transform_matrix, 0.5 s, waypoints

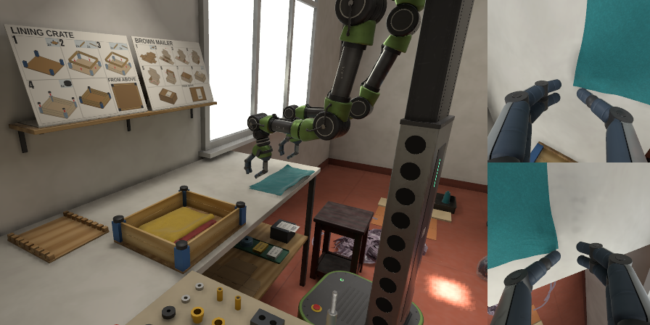R 556 -143 74, 37 6 -93, 92 15 37, 24, tips 0 -21 146, 12 20 147, -12 20 147. L 495 209 74, 37 6 -93, -92 -14 -37, 24, tips 0 21 146, 12 -20 146, -12 -20 147. Base. Camera -348 1241 553, 63 -72 -31, -75 -66 2
right matrix: -0.158 0.915 0.370 0.556 0.987 0.147 0.058 -0.143 -0.001 0.375 -0.927 0.074; gripper: 0.024; thumb: 0.000 -0.021 0.146; index: 0.012 0.020 0.147; middle: -0.012 0.020 0.147
left matrix: 0.157 -0.917 0.366 0.495 -0.988 -0.144 0.063 0.209 -0.005 -0.371 -0.928 0.074; gripper: 0.024; thumb: 0.000 0.021 0.146; index: 0.012 -0.020 0.146; middle: -0.012 -0.020 0.147
base: 0.000 0.000 0.000

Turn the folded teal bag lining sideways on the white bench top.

right matrix: -0.158 0.920 0.358 0.557 0.987 0.148 0.055 -0.144 -0.002 0.362 -0.932 0.074
left matrix: 0.157 -0.922 0.354 0.496 -0.988 -0.145 0.062 0.208 -0.006 -0.359 -0.933 0.074
base: -0.004 0.025 -0.117
